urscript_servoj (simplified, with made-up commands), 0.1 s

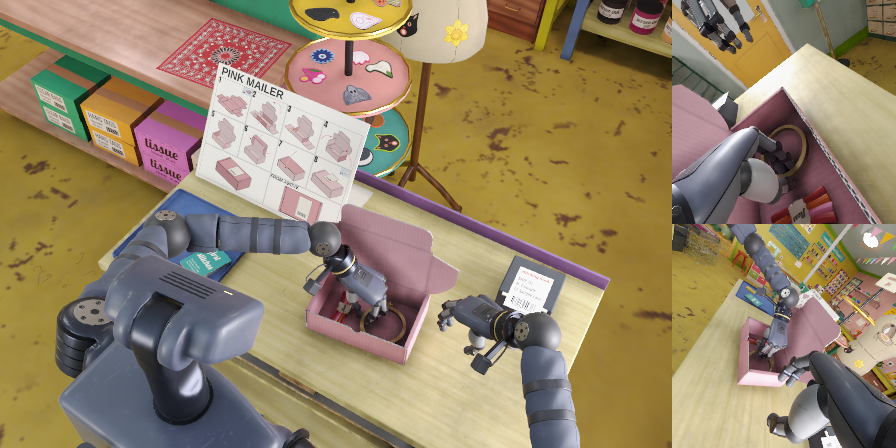R joints 61 61 -56 101 107 -62 -41, 520 -212 1025, 6 16 -98, 32 93 17, 46, tips 15 17 124, 24 77 125, 6 78 125, -10 40 66, -22 39 59. L joints 67 27 -82 84 87 -52 -29, 544 6 878, 0 0 -100, -20 98 0, 7, tips 15 -35 125, 25 -56 126, 6 -58 125, -10 -43 56, -22 -41 51. Torso joints 723. Base. Camera -199 -405 2190, 54 35 -76, 56 -83 1
right: servoj([1.0667, 1.0647, -0.9830, 1.7672, 1.8669, -1.0908, -0.7111])
right: rq_move(133)
right: set_thumb([0.015, 0.017, 0.124])
right: set_index([0.024, 0.077, 0.125])
right: set_middle([0.006, 0.078, 0.125])
right: set_ring([-0.010, 0.040, 0.066])
right: set_little([-0.022, 0.039, 0.059])
left: servoj([1.1626, 0.4706, -1.4237, 1.4598, 1.5161, -0.8999, -0.5065])
left: rq_move(237)
left: set_thumb([0.015, -0.035, 0.125])
left: set_index([0.025, -0.056, 0.126])
left: set_middle([0.006, -0.058, 0.125])
left: set_ring([-0.010, -0.043, 0.056])
left: set_little([-0.022, -0.041, 0.051])
set_torso([0.723])
set_base([0.000, 0.000, 0.0000])

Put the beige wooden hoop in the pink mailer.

right: rq_move(134)
right: set_index([0.023, 0.077, 0.125])
left: servoj([1.1680, 0.4722, -1.4209, 1.4652, 1.5170, -0.9056, -0.5009])
left: rq_move(191)
left: set_thumb([0.015, -0.023, 0.124])
left: set_index([0.025, -0.070, 0.126])
left: set_middle([0.006, -0.069, 0.125])
left: set_ring([-0.010, -0.041, 0.059])
left: set_little([-0.022, -0.041, 0.054])
set_base([0.000, 0.000, -0.0002])
